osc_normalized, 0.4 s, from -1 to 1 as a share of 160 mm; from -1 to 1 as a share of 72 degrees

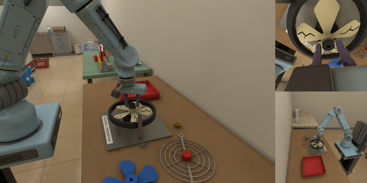R 494 -49 108, 1 0 -100, 88 -48 0, 37. Base. Camera 356 -621 429, 28 87 -41, 95 -31 -2

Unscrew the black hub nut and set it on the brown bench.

[0.081, 0.055, 0.000, 0.001, 0.002, -0.699, -0.02, 0.000, 0.000, 0.000]
